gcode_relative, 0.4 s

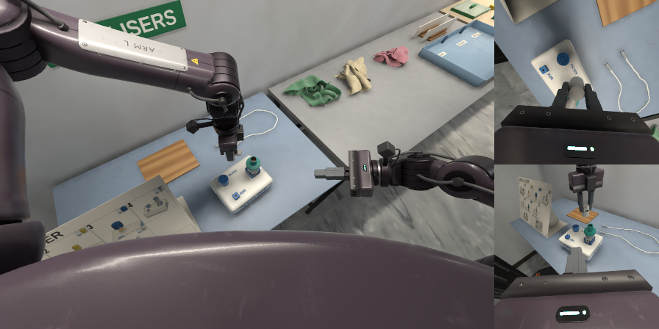R 346 -206 1055, 21 87 -45, 97 -23 0, 0. L 453 47 1006, -1 1 -100, 100 9 0, 30. Base. Camera 120 -3 1526, 48 -1 -88, -2 -100 0

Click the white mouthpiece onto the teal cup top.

T1 G91 G1 X0.0 Y-0.4 Z-0.1
T2 G91 G1 X-4.6 Y-55.7 Z25.8 A0.9 B-0.2 C-28.6 S0.3
